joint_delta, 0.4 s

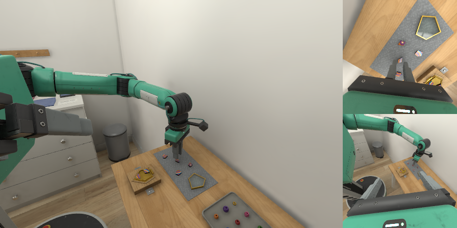R joints 35 62 14 138 -61 86 -21, 361 -249 336, 29 76 -58, 95 -15 27, 110. L joints 79 16 -82 83 -101 93 22, 625 9 42, 1 0 -100, -70 -71 0, 19. Torso joints 543. Camera 484 -444 453, 22 87 -45, 97 -25 0

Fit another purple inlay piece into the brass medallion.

L483498489494487483490500
